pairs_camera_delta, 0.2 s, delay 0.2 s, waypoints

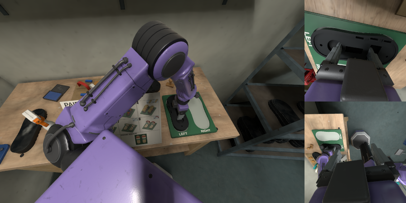R 422 41 215, 0 57 82, 30 78 -54, 94. L 159 63 704, -1 56 83, -14 -82 56, 79. Base. Head 34 55. Camera 650, 0 -57 -82

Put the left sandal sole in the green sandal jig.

R: position x=-1 y=+0 z=+0 | L: position x=+0 y=+0 z=+0 rotation rx=-0.6 ry=+0.2 rz=-0.4 grip=+14 | base forward=+0 left=+0 turn_left=+0.0 | head pan=-0.6 tilt=-0.7
